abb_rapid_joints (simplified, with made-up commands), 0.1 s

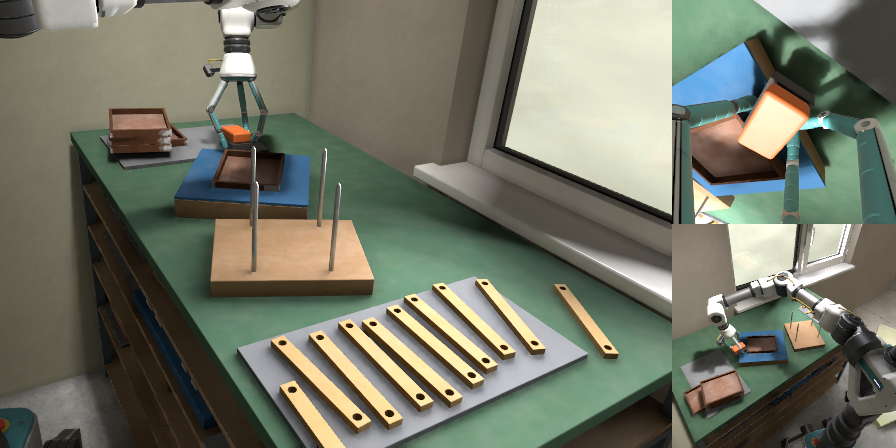R joints 109 69 -123 74 -82 90 -113, 463 -525 857, -27 -5 -96, 43 -90 -7, 37, tips 0 -40 198, 4 16 193, -5 16 193. Torso joints 321. Base. Camera -809 -496 1290, 88 -18 -44, -17 -98 8
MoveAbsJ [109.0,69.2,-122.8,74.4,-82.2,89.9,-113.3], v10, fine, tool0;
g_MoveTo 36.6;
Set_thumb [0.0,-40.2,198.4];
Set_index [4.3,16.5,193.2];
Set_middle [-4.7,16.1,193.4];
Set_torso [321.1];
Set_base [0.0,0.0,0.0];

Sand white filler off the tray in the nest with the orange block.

MoveAbsJ [108.4,67.3,-122.1,74.0,-81.5,90.3,-112.2], v100, fine, tool0;
g_MoveTo 21.2;
Set_thumb [1.0,-5.3,189.7];
Set_index [-5.1,-5.6,185.3];
Set_middle [3.9,-3.9,187.5];
